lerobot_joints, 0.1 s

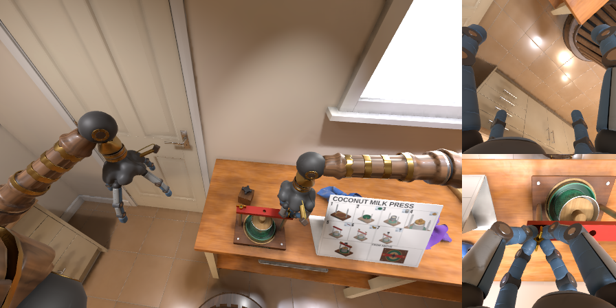R joints 53 91 -109 133 77 -75 37, 486 -188 1073, 0 0 -100, 71 70 0, 12, tips 0 -16 178, 16 1 178, -1 15 179, -16 -2 179. L joints -97 -66 102 138 82 -115 140, 444 385 1194, 0 0 -100, 0 -100 0, 195, tips 0 110 179, 110 0 179, 0 -110 179, -110 0 179. Torso joints 500. Base. Camera 117 9 1747, 70 8 -71, 11 -99 0
{"right_j1.pos": 52.9, "right_j2.pos": 90.8, "right_j3.pos": -109.4, "right_j4.pos": 132.7, "right_j5.pos": 76.9, "right_j6.pos": -75.5, "right_j7.pos": 36.9, "right_grip.pos": 6, "right_thumb_x.pos": 0.0, "right_thumb_y.pos": -16.1, "right_thumb_z.pos": 178.2, "right_index_x.pos": 15.7, "right_index_y.pos": 1.3, "right_index_z.pos": 178.5, "right_middle_x.pos": -0.7, "right_middle_y.pos": 15.4, "right_middle_z.pos": 179.0, "right_ring_x.pos": -16.2, "right_ring_y.pos": -1.9, "right_ring_z.pos": 178.9, "left_j1.pos": -96.6, "left_j2.pos": -66.3, "left_j3.pos": 102.4, "left_j4.pos": 137.9, "left_j5.pos": 82.1, "left_j6.pos": -115.4, "left_j7.pos": 140.2, "left_grip.pos": 100, "left_thumb_x.pos": 0.0, "left_thumb_y.pos": 109.8, "left_thumb_z.pos": 178.8, "left_index_x.pos": 109.8, "left_index_y.pos": 0.0, "left_index_z.pos": 178.8, "left_middle_x.pos": 0.0, "left_middle_y.pos": -109.8, "left_middle_z.pos": 178.8, "left_ring_x.pos": -109.8, "left_ring_y.pos": 0.0, "left_ring_z.pos": 178.8, "t1.pos": 500.2, "forward.pos": 0.0, "left.pos": 0.0, "turn_left.pos": 0.0}

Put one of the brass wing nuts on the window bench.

{"right_j1.pos": 52.2, "right_j2.pos": 92.6, "right_j3.pos": -110.6, "right_j4.pos": 132.6, "right_j5.pos": 77.4, "right_j6.pos": -73.4, "right_j7.pos": 15.1, "right_grip.pos": 0, "right_thumb_x.pos": 0.0, "right_thumb_y.pos": -7.5, "right_thumb_z.pos": 173.6, "right_index_x.pos": 1.7, "right_index_y.pos": -2.3, "right_index_z.pos": 170.4, "right_middle_x.pos": 0.6, "right_middle_y.pos": -0.2, "right_middle_z.pos": 170.2, "right_ring_x.pos": -0.5, "right_ring_y.pos": 3.2, "right_ring_z.pos": 170.0, "left_j1.pos": -96.5, "left_j2.pos": -66.1, "left_j3.pos": 102.0, "left_j4.pos": 137.9, "left_j5.pos": 81.7, "left_j6.pos": -115.3, "left_j7.pos": 140.0, "left_grip.pos": 100, "left_thumb_x.pos": 0.0, "left_thumb_y.pos": 109.8, "left_thumb_z.pos": 178.8, "left_index_x.pos": 109.8, "left_index_y.pos": 0.0, "left_index_z.pos": 178.8, "left_middle_x.pos": 0.0, "left_middle_y.pos": -109.8, "left_middle_z.pos": 178.8, "left_ring_x.pos": -109.8, "left_ring_y.pos": 0.0, "left_ring_z.pos": 178.8, "t1.pos": 502.7, "forward.pos": 0.1, "left.pos": 0.0, "turn_left.pos": 0.0}
